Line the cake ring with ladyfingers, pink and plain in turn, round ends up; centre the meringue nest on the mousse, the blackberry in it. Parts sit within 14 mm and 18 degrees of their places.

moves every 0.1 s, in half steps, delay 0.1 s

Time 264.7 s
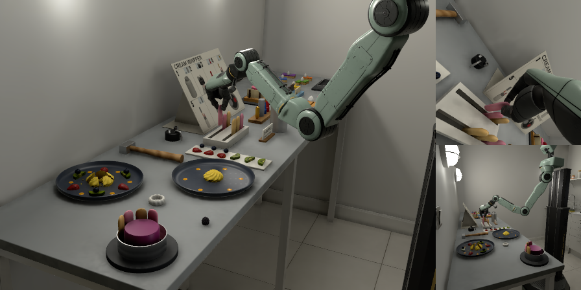C521 R508630698514590541413492548000t519544649i522569650m508552581r487548573e581619607

R488440449499494498500
R480462421499490498500m500501497r500501498
R476482402500488500500
R473492397500486500500r499501498
R474500396499486498500
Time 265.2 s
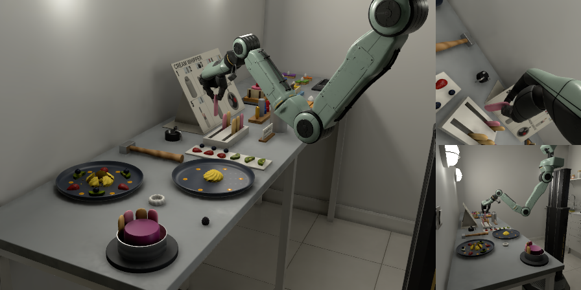C521 R503622677510590543409492540000t519544649i522569650m508553578r487550570e579622600

R473500397497486499500
R473500397497488499500
R473500397499488498500
R473500395500486500500
R473500395498486501500
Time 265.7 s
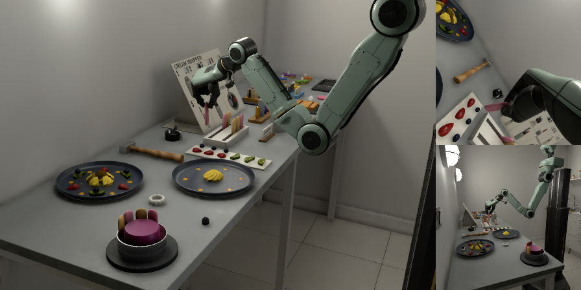C521 R495621649505590544404492528000t519544649i522569650m508553578r486550569e580625588

R474498399497486499500
R474498399499486498500
R474500399500486500500
R474500399498486501500
R474500399497486499500
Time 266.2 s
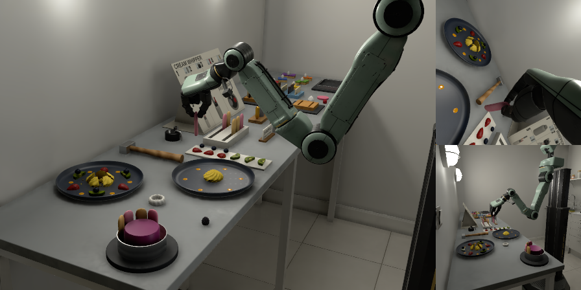C521 R487621621499590544401492515000t519544649i522569650m508553578r486550569e580627578

R474500399497488499500
R474500399500488500500
R473500397500486500500
R474500396498486501500
R475500398498486501500
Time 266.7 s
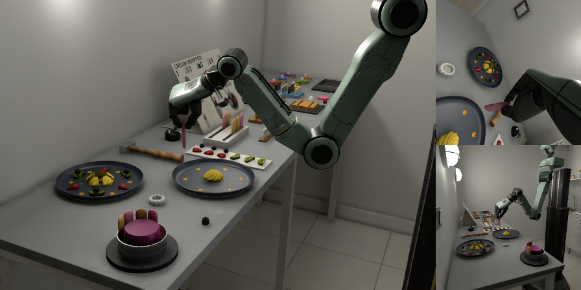C521 R479621592494590543400492503000t519544649i522569650m508553578r486550569e578627569

R474500399497486499500
R474500399497486499500
R474502399500486500500
R474502399500486500500
R475502401498486501500
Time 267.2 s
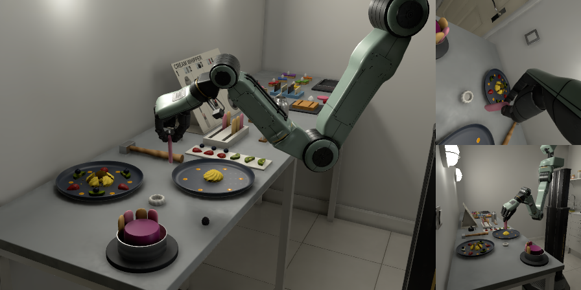C521 R471621561489590542401493489000t519544649i522569650m508553578r486550569e573624559

R474502399498486501500
R474502399498486501500
R474502399498486501500
R475502401498486501500
R474502399500486500500
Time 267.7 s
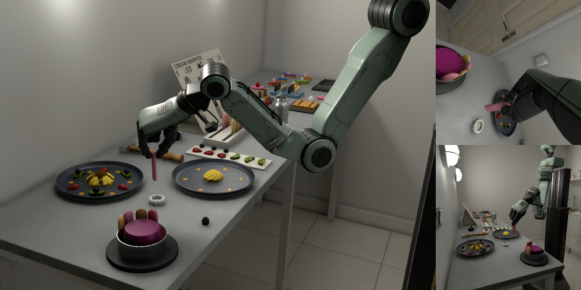C521 R463622533483590540403492476000t519544649i522569650m508553578r486550569e567620549

R475502398498486501500
R475502398498486501500
R475502401498486501500
R473502402498486501500
R475502405498486501500
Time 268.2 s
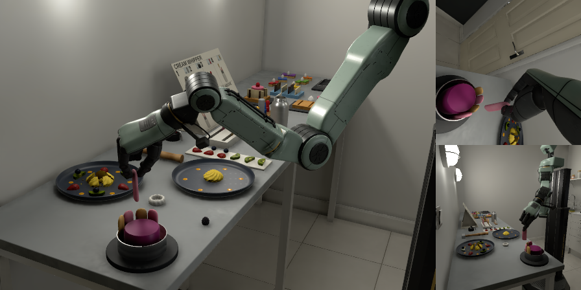C521 R456623508479590538407493465000t519544649i522569650m508553578r486550569e561612537

R478502413498488501500
R483502438498490501500
R489502462
R495500484
R499498498498498501500
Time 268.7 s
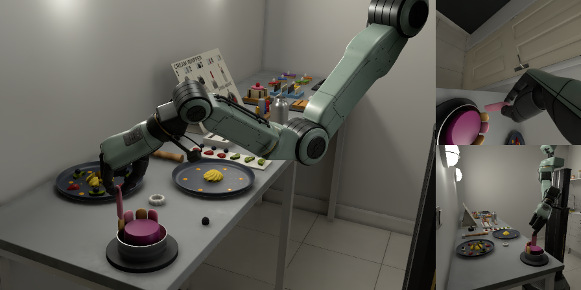C521 R452623492476590536409493459000t519544649i522569650m508553578r486550569e558607530

R501500502
hold
R500500500
hold
hold
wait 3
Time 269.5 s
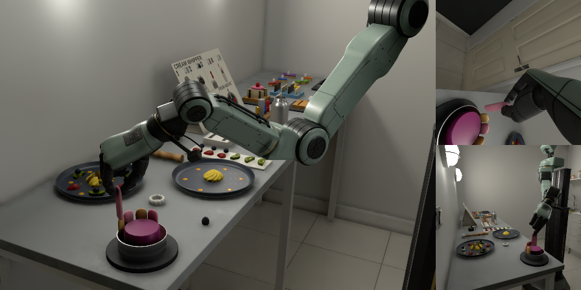C521 R452623492476590536409492458000t519544649i522569650m508553578r486550569e558607530

R503514501498502501500
R504530502497502502500
R502542503
R501542502
R504536502
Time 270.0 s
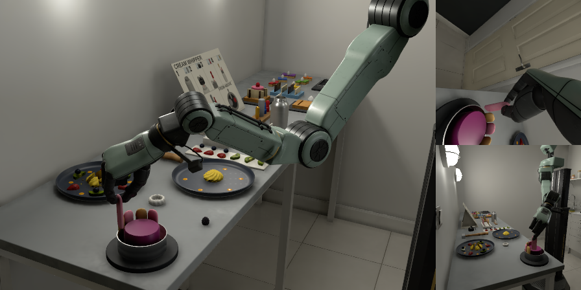C521 R452631493475591535409491459000t519544649i522569650m508553578r486550569e561610532

R507526503
R504524502
R501528502
R500534500
R499538498
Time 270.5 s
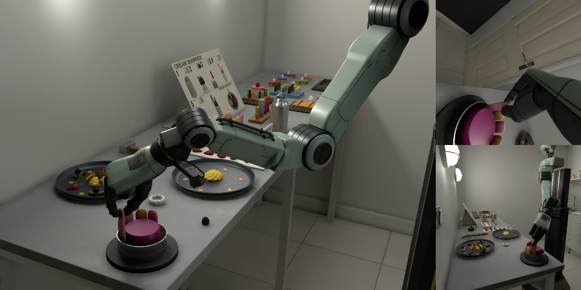C521 R453640493475591535409491459000t519544649i522569650m508553578r486550569e563612534

R499534498498500501500
R500528500
R501514502
hold
R500500500
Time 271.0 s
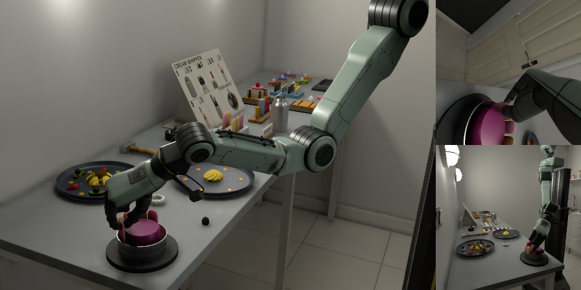C521 R453646493475591534409490459000t519544649i522569650m508553578r486550569e564613534

hold
Rt500505499i501494499
R500502500t500502500i500498500
Rt500499500i500501500
R500502500
Ri500501499
Rt500499500i500501500
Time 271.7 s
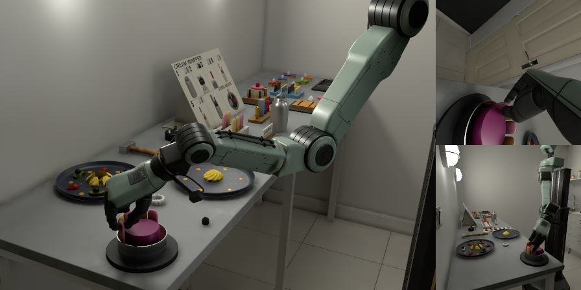C521 R453646493475591534409490459000t519542649i521570650m508553578r486550569e564613534

Rt500497500i499503500
Rt500493500i499507500m500500502r500499503
Rt501491500i499509500m500499506r500499506
Rm500499505r501498507
Rt500496500r501499506
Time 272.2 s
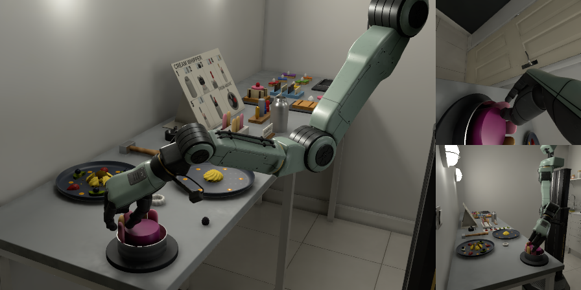C521 R453646493475591534409490459011t520535649i521578650m509553582r486549573e564613534

Rm499500503r500499505
R500498500r500500503
R500484500m500500503
R502468503m500500503
R507450519500502500500
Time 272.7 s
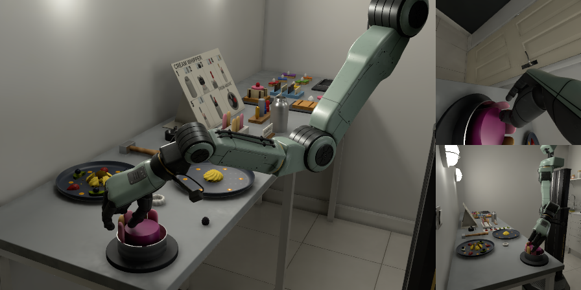C521 R453644493475591534409490459015t519533649i520581651m508552586r487548579e564613534

R512442539502506499500m500500503
R520458567502510499500
R528478593500512500500
R533492604500514500500
R534496606502516499500
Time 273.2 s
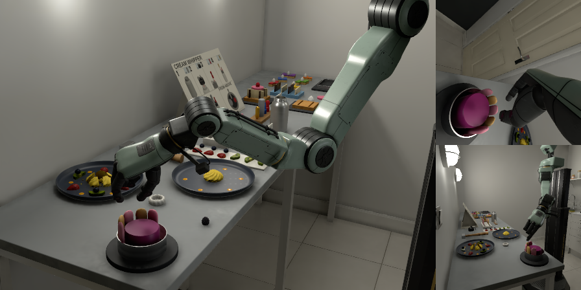C521 R458633509477591535407489466014t519533649i520581651m508552589r487548579e568619542

R534496606502516499500
R534498606502514499500
R534498606501514497500
R535498607501516497500
R535498607503516498500
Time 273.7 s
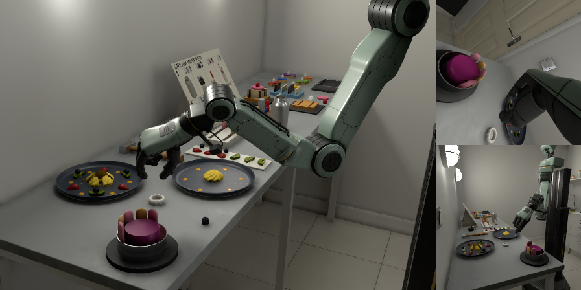C521 R468632538483591538403490479014t519533649i520581651m508552589r487548579e577625554

R534498606503516498500
R534498606502516499500
R534498606502514499500
R534500606502514499500
R534500606502516499500
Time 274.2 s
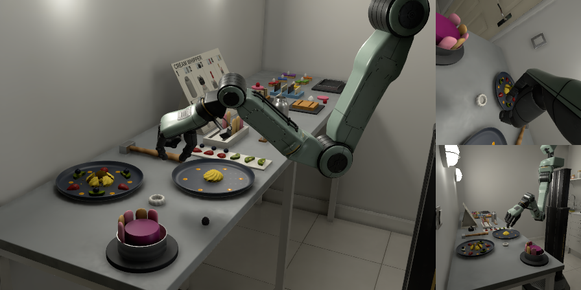C521 R478632567488591540401491492014t519533649i520581651m508552589r487548579e586629563

R536500605502516499500
R535498603502514499500
R533498604502514499500
R533500604502514499500
R533500604502514499500
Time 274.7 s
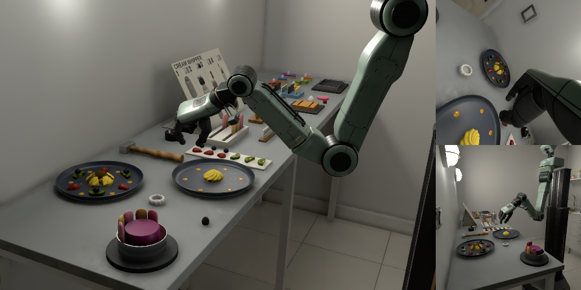C521 R488631596494591542401491506014t519533649i520581651m508552589r487548579e591631570

R533500604502516499500
R535500603502516499500
R535502603502514499500
R533502604503514501500
R533502604503514501500
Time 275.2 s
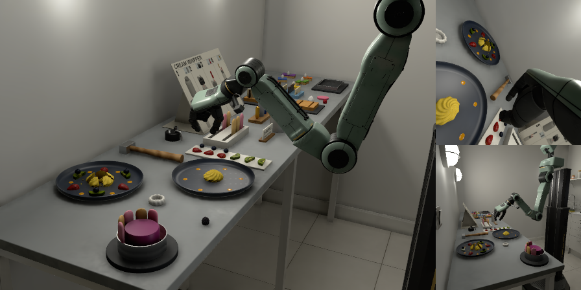C521 R498632625501591542402492519014t519533649i520581651m508552589r487548579e594631577

R533502604502514499500
R533504604502514499500
R535504603502514499500
R535504603502516499500
R533504604500516500500
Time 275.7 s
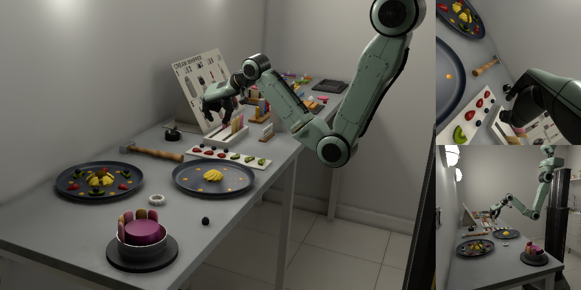C521 R508633654507591542406492532014t519533649i520581651m508552589r487548579e593630585

R533504604502514499500
R533502604503514501500
R534504601503514501500
R531512593502512499500
R527518582502510499500
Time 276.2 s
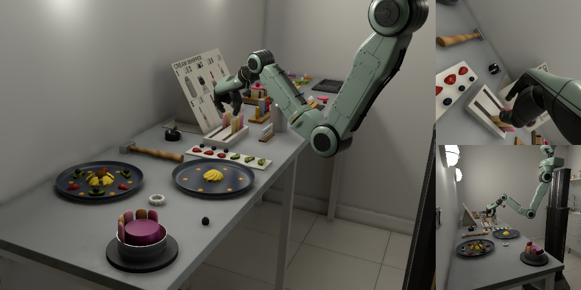C521 R519635685513590540411492546014t519533649i520581651m508552589r487548579e590627597

R516524553500508500500
R507526524
R500518504
R499508498503500501500
hold
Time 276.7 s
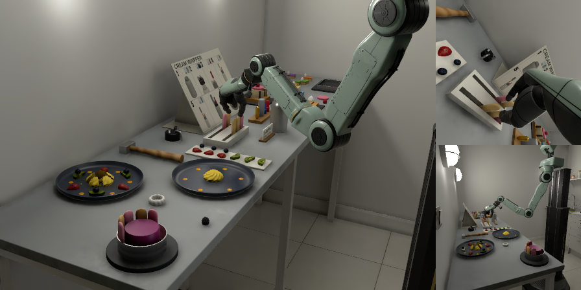C521 R522640693515591540413493549014t519533649i520581651m508552589r487548579e591626599

hold
hold
R498514501t500505500i500495500
R497530502t500506500i500493500
R497534502t500506500i501493500
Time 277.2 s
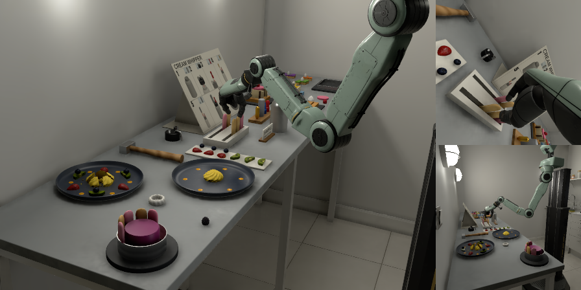C521 R521643693514590540413492549009t519536649i520577651m508552589r487548579e592626598

R498528501t500506500i501493500
R500518500t500505500i501493500
R500512500t500505500i501493500
R500504500t500505500i501493500
Rt500502499i500497499
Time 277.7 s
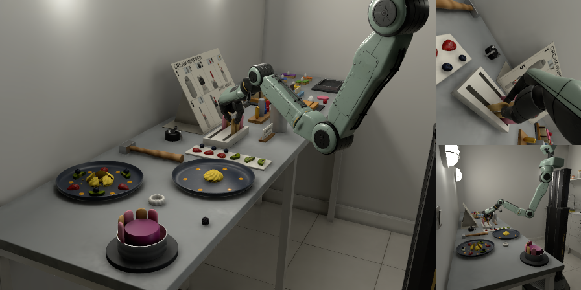C521 R521648693514590541413492549000t519542649i522568652m508552590r487548579e593627597

Rt501506498i501493497m500500498r500500499
Rt501507497i501492496m500499496r500500496
R500500500i501496497
R500488500m500500496r500500496
R500468500m500500496r500500497
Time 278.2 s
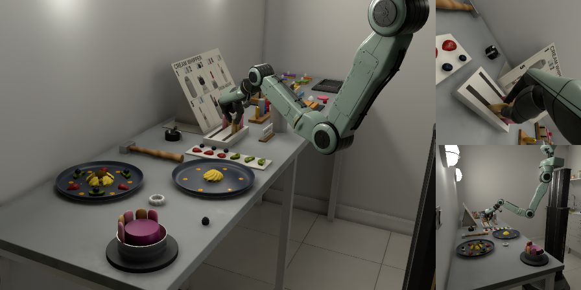C521 R521647693514590540413492549000t519543648i522568650m508551585r487548575e592627597

R500442500i501493498m500500496r500500497
R499424498m500500496r500501497
R497418490500498500500
R493422476499494498500m500501497r500501498
R485440448499488498500
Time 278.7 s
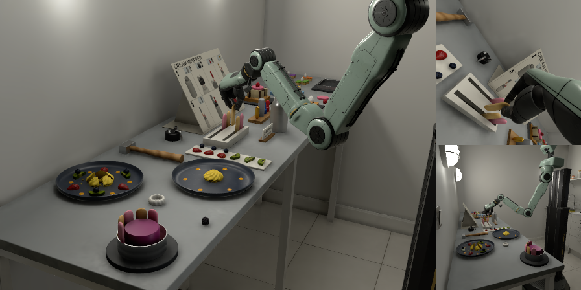C521 R521630692514590541412491548000t519543648i522568650m508552580r487549571e588624602

R477462420500484500500m500501498r500501498
R472482404500480500500
R471492398499478498500
R471498398499478498500
R471500398497478499500
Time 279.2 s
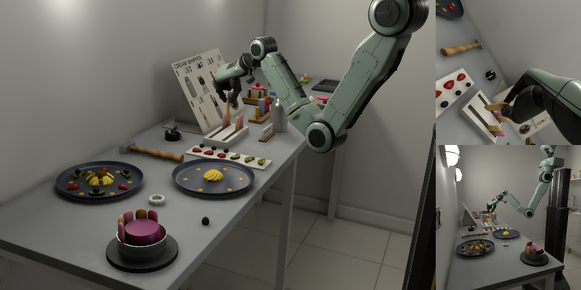C521 R514622668507590543405492532000t519543648i522568650m508553578r487550569e588627593

R471500398497478499500
R473500397498478501500
R472500396498476501500
R470500397499476498500
R471500398499478498500
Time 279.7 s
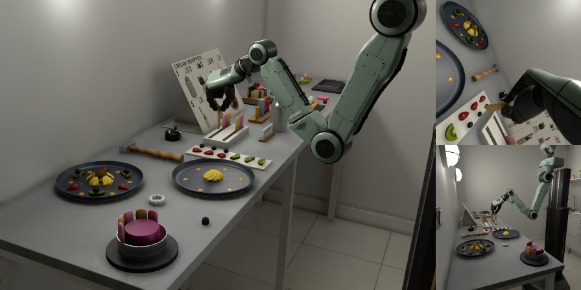C521 R505621640497590544401492511000t519543648i522568650m508553578r487550569e590630583

R471500398498478501500
R471500398498478501500
R471500398498478501500
R471502398497476499500
R470500401497476499500
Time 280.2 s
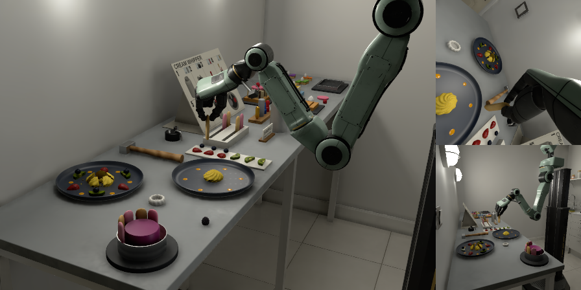C521 R496621612489590542401492490000t519543648i522568650m508553578r487550569e590630576

R470500401498478501500t502506499
R472502400498478501500
R471502398498478501500
R471500398498478501500
R470500401499476498500
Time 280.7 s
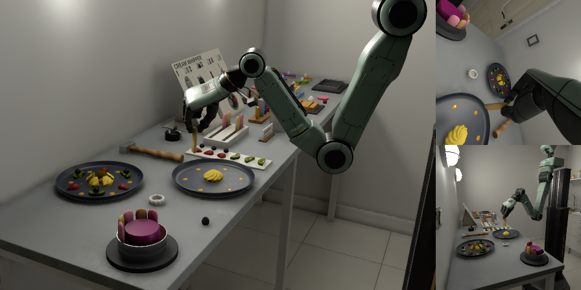C521 R488621584480590539405492469000t520543649i522567650m508553578r487550569e587630569

R470500401499476498500
R469502399498478501500
R472502400498478501500
R472500400498476501500
R470502401498476501500
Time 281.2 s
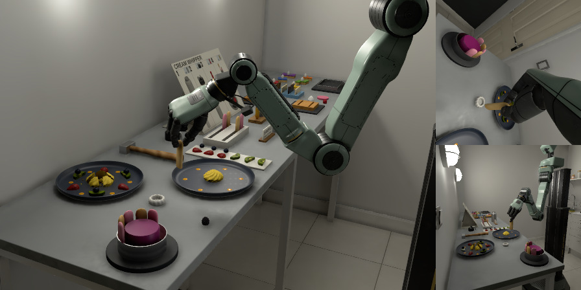C521 R478621553472590533415493447000t520543649i522567650m508553578r487550569e580628563

R470502401498478501500
R470502401498478501500
R470500401498478501500
R472502400498476501500
R470502401498476501500
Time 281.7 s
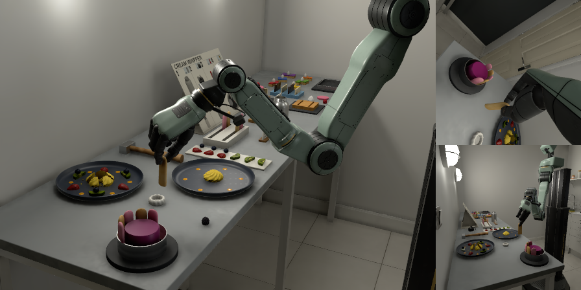C521 R470622528466590527427493432000t520543649i522567650m508553578r487550569e573623554

R469502402498478501500
R470502401498478501500
R470504401497478499500
R471504406497478499500
R474502415498480501500
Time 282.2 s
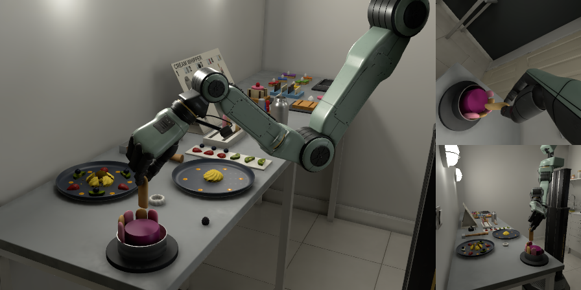C521 R461623497462590519444493417000t520543649i522567650m508553578r487550569e563616544

R480500437498484501500
R487500463498490501500
R493500485
hold
R498498501
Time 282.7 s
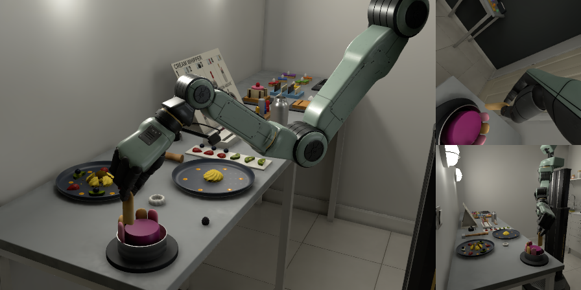C521 R458623487460590515451493413000t520543649i522567650m508553578r487550569e560612540

hold
hold
hold
R501500502
hold
hold
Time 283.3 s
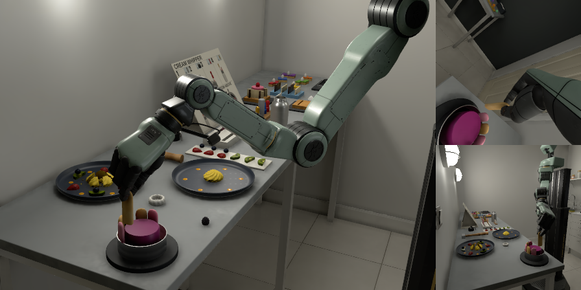C521 R458623487460590515451493413000t520543649i522567650m508553578r487550569e560613540

hold
R501514497506502499500
R501530497512506497500
R501540497
R501544497
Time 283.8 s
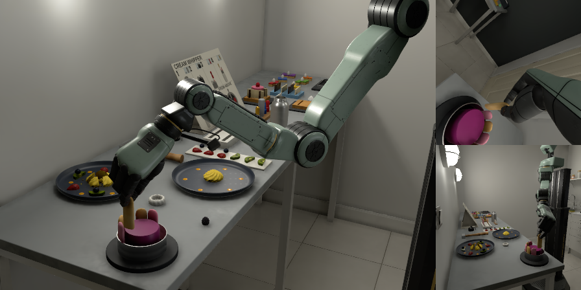C521 R458629487462590521448498414000t520543649i522567650m508553578r487550569e561613539

R502536503
R504524507500500500500
R503522505
R501528502
R499536498
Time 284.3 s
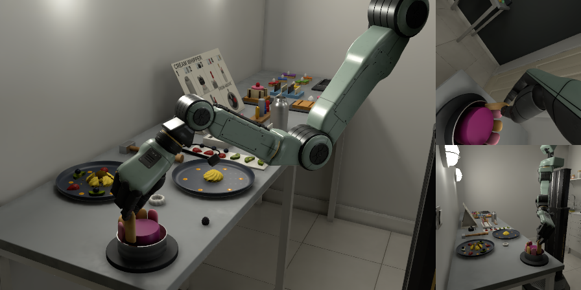C521 R458637488462590521448498414000t520543649i522567650m508553578r487550569e563615540

R499540498
R499536498
R500528500
R502514499
hold
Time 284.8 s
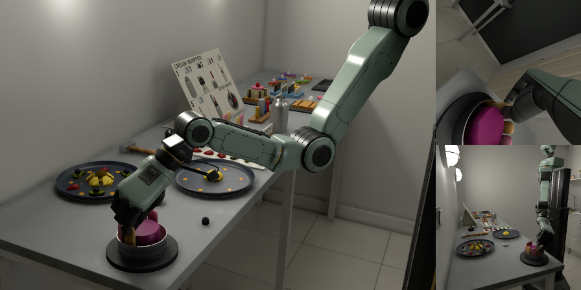C521 R458645487462590521448498414000t520543649i522567650m508553578r487550569e565616541

hold
R501500502
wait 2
R500502500t500504499i500497499
R500504500t501500500i500499500
Rt500499500i500501500
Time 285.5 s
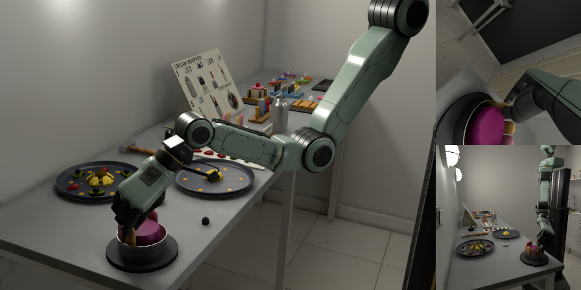C521 R458646488462590521448498414000t520543649i522568650m508553578r487550569e565617541

Rt500499500
R500500500t500499500i500501500
Rt500499500i500501500
Rt500495500i499505500m500500501r500500501
Rt500493500i499509500m500500502r500499505
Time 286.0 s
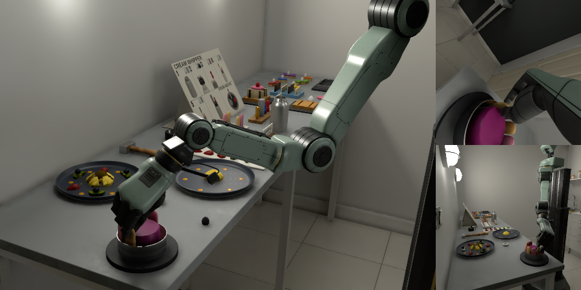C521 R458646488462590521448498414002t520540649i522569651m508553578r487550569e565617541

Rt500492500i499510500m500497505r500499507
Rm500499508r500499507
Rr500499505
Rm500502504r500499503
R500490500m500500503
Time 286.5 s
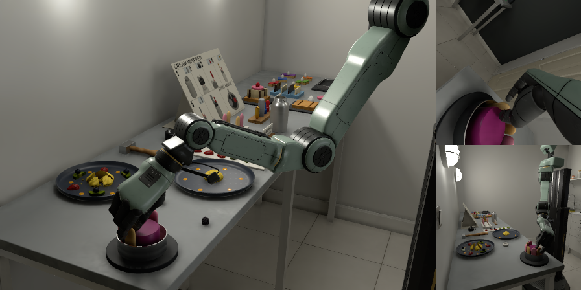C521 R458646488462590521448498414015t520532649i521580651m508552586r487549578e565617541

R500476500m500500503r500500501
R502458511500502500500
R506444525500504500500
R512448551500510500500
R518470580500516500500
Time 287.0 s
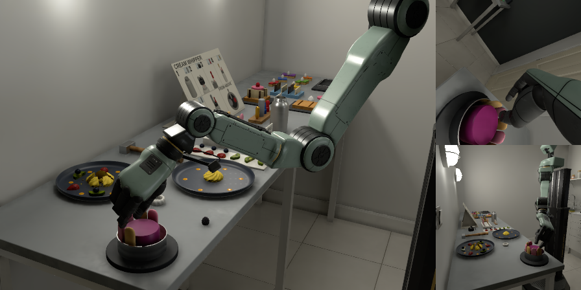C521 R459636491462590522446498416015t520532649i521580651m508552589r487548579e565617543

R523488599500520500500
R523494603500522500500
R523498603500522500500
R523500603502522499500
R524498605502522499500
